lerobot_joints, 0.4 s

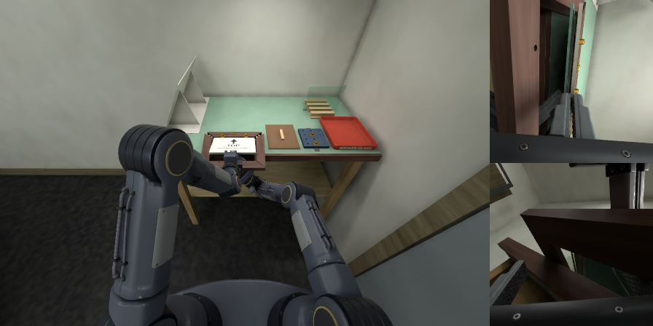R joints 0 100 3 41 -71 -95 -34, 636 82 842, 21 76 62, 25 -65 72, 109. L joints -32 50 -14 109 31 -51 68, 628 53 914, 97 0 -26, 26 0 97, 3. Torso joints 437. Base. Head 0 46. Camera 55 0 1452, 69 0 -72, 0 -100 0
{"right_j1.pos": -0.2, "right_j2.pos": 100.2, "right_j3.pos": 2.7, "right_j4.pos": 41.3, "right_j5.pos": -70.5, "right_j6.pos": -95.0, "right_j7.pos": -33.9, "right_grip.pos": 100, "left_j1.pos": -32.2, "left_j2.pos": 49.7, "left_j3.pos": -14.3, "left_j4.pos": 108.6, "left_j5.pos": 30.8, "left_j6.pos": -51.2, "left_j7.pos": 67.7, "left_grip.pos": 3, "t1.pos": 436.7, "forward.pos": 0.0, "left.pos": 0.0, "turn_left.pos": 0.0, "pan.pos": 0.0, "tilt.pos": 45.9}

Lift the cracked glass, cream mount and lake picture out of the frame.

{"right_j1.pos": -0.3, "right_j2.pos": 99.6, "right_j3.pos": 2.7, "right_j4.pos": 41.9, "right_j5.pos": -70.5, "right_j6.pos": -95.0, "right_j7.pos": -34.0, "right_grip.pos": 100, "left_j1.pos": -31.8, "left_j2.pos": 50.6, "left_j3.pos": -14.1, "left_j4.pos": 109.1, "left_j5.pos": 29.5, "left_j6.pos": -53.7, "left_j7.pos": 69.1, "left_grip.pos": 0, "t1.pos": 436.7, "forward.pos": -0.1, "left.pos": 0.0, "turn_left.pos": 0.0, "pan.pos": 0.1, "tilt.pos": 45.9}
